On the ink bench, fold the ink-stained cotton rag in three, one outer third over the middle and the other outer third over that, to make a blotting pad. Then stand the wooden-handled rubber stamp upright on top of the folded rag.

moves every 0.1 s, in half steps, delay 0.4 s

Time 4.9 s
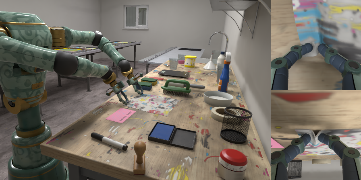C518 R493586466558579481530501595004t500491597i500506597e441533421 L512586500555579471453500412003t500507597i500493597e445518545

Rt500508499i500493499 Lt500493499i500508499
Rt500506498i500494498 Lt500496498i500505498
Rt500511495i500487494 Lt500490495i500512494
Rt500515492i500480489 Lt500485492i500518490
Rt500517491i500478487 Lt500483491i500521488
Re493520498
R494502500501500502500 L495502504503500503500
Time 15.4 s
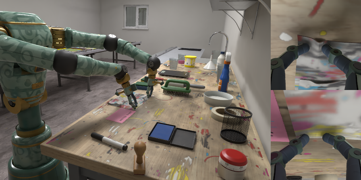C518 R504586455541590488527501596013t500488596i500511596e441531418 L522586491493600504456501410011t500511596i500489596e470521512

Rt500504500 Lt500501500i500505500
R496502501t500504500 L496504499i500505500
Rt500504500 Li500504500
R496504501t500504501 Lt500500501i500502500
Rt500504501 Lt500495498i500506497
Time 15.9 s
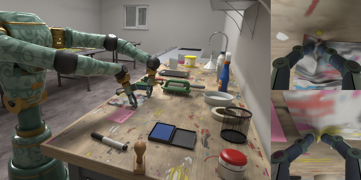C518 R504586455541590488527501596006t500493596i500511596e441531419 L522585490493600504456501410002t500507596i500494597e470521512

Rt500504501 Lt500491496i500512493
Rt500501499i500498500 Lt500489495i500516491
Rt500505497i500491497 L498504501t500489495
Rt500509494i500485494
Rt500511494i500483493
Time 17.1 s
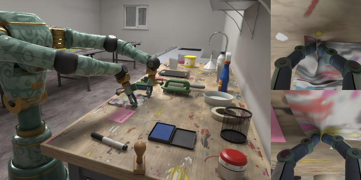C518 R504586456541590488527500596000t500499596i500510596e441531419 L522586490493600504456501410000t500507596i500496596e469524513

Le495536491
Le495534489
Le494534487
Le494534485
Le495534483
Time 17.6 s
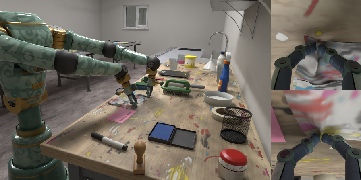C518 R504586456541590488527500596000t500499596i500510596e441531419 L522586490493600504456501410000t500507596i500496596e467532513

Le496532480
Le495532476
R498502499 L496502501e493530477
R496496499499500498500 L496496501498500494500
R494488500498502494500 L494490502494500487500
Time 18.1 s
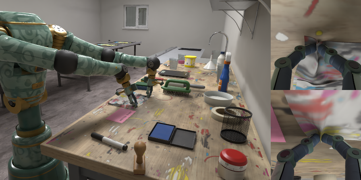C518 R504586456541590488527500596000t500499596i500510596e441531419 L522586490493600504456501410000t500507596i500496596e465541510

R492478500498502492500t500509495i500486494 L490478503490500480500
R486470502497502488500t500506497i500491497 L484470503489498476500
R480466504496502487500t500504498i500493498 L479466506485498471500
R477468507496502487500 L476468509485500469500
R472472510496502487500 L472472512484500467500
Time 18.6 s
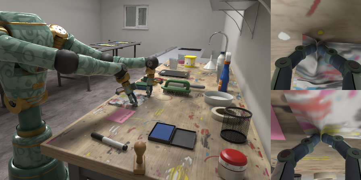C518 R504584456544589487528501596000t500499596i500510596e442530417 L522584491501600500456501410000t500507596i500496596e461546513

R468476511496502487500 L468476513484500467500
R467480514496502487500 L465482514484500467500
R465486514496502487500 L463486515484500467500
R463492515496502485500 L463492515484500467500
R463498515496502485500 L463498515485502469500
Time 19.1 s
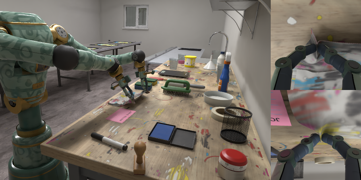C518 R499576458553583483530501595001t500499596i500511596e443526414 L517577493528595487457500410000t500507596i500496596e452548527

R463502515496502487500e500498515 L463504515485502469500
R465508514496502487500e498502515 L463510515484500467500
R467514514496502487500e494522516 L463516515484500467500
R468518513496502487500e491536513 L465520514485500469500
R472520510497502488500e489542514 L472522512486500473500
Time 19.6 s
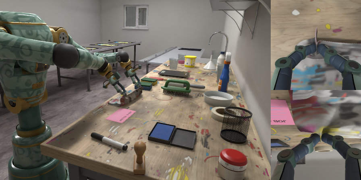C518 R489574463564573478532500595001t500499596i500511596e443524415 L507574497557577472456500410000t500507596i500496596e429548544

R479520506497502490500e489540512 L480522510489500476500
R485518504497502490500e491532511 L485518506490500480500
R488514503498502492500e492524509 L488514503491498484500
hold
L496502499
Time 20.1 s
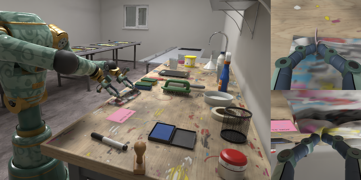C518 R482579467572565475534500594001t500499596i500511596e441533418 L500579501575554463456500410000t500507596i500496596e409556542

hold
hold
hold
hold
hold
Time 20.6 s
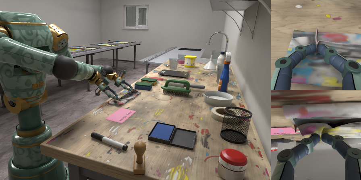C518 R480581467574562473534500594001t500499596i500511596e440536419 L498581502579547462457499410000t500507596i500496596e405558541

L499498498
hold
L498498499
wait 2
Rt500501499i500495498 L498498499502500501500t500492496i500512493
R498498499501500504500t500490501i500503500 L498496499503500503500t500503500i500498499
R498496499502502508500t500479501i500512501 L498494499505500509500t500515501i500483501
R498492499503504512500t500478500i500515501 L498492499509500516500t500518501i500479501
R496482499506504515500t500485499 L496480499510500520500i500482501
R494466502506504515500 L494464500510500520500
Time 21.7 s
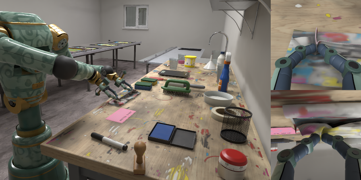C518 R480581467574562473534500594001t500498596i500510596e440536419 L499581502579548462457500410000t500507596i500496596e406558541

R508462498506504515500 L504462491511502522500
R529470494506504515500 L522468477511502522500
R541490490506504515500 L531486470511500522500
R539514491506504515500 L529512471511498522500
R520532496506504515500 L513530482512500519500e554484491
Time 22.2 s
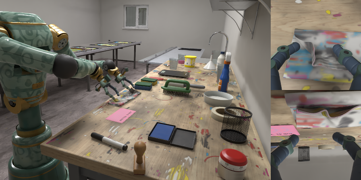C518 R480576467564572474537500593039t500475596i500524597e441533417 L498576502570564467457500410038t500525597i500476597e414552545

R495544504506504515500 L494542500512502519500
R469538509506504515500 L473536514510500520500
R450520515506504515500 L457520525511500522500
R441506513506502513500 L451506533507500517500
R439500512 L450500535503500510500
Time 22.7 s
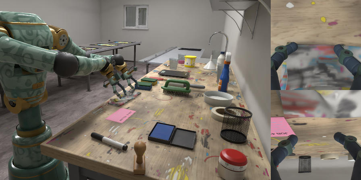C518 R489579466552582476541500591040t500474596i500525597e440535419 L504579496555580474456501410040t500525597i500475597e429547544

R443488510 L454488534
R451474510 L458472529
R464462506e506484500 L470462519
R480454504 L484454509
R492456502 L492456502
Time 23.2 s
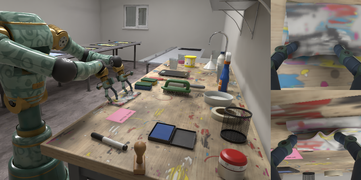C518 R476584470543588479543500590040t500474596i500525597e439539418 L494583503543588479456500410040t500525597i500475597e424543548

R498464499 L498464499
R499476498 L499478496
L499490496
L498496499
hold
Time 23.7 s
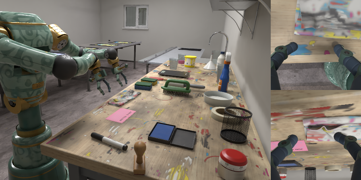C518 R469573472543588479543501590040t500474596i500525597e440534418 L488573508542588479456500410040t500525597i500475597e417542550

Rt500499500i500501500
R504494486502498499500t500497500i500503500 L498496501
R517488466501494498500 L499490504
R528484446501486496500 L502484508
R538480431500482494500 L503480510
